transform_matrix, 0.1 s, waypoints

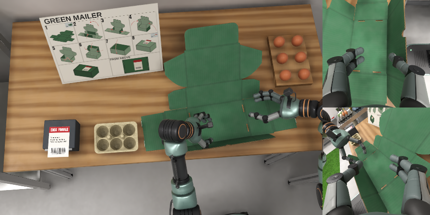R 606 -119 172, 36 80 -48, 78 -54 -33, 62, tips 0 -40 145, 12 39 146, -12 39 146. L 573 52 92, 7 -61 -79, -99 4 -12, 56, tips 0 38 146, 12 -36 147, -12 -36 147. Base. Camera 330 277 1322, 28 -6 -96, -20 -98 0
right matrix: 0.520 0.775 0.359 0.606 0.253 -0.541 0.802 -0.119 0.816 -0.327 -0.477 0.172; gripper: 0.062; thumb: 0.000 -0.040 0.145; index: 0.012 0.039 0.146; middle: -0.012 0.039 0.146
left matrix: -0.101 -0.992 0.069 0.573 -0.795 0.039 -0.606 0.052 0.599 -0.116 -0.792 0.092; gripper: 0.056; thumb: 0.000 0.038 0.146; index: 0.012 -0.036 0.147; middle: -0.012 -0.036 0.147
base: 0.000 0.000 0.000

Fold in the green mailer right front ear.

right matrix: 0.173 0.968 0.181 0.540 0.526 -0.246 0.814 -0.187 0.833 -0.046 -0.551 0.123; gripper: 0.048; thumb: 0.000 -0.032 0.146; index: 0.012 0.031 0.147; middle: -0.012 0.031 0.146
left matrix: -0.099 -0.993 0.067 0.612 -0.793 0.038 -0.608 -0.009 0.601 -0.113 -0.791 0.054; gripper: 0.057; thumb: 0.000 0.037 0.146
base: 0.001 0.000 0.000
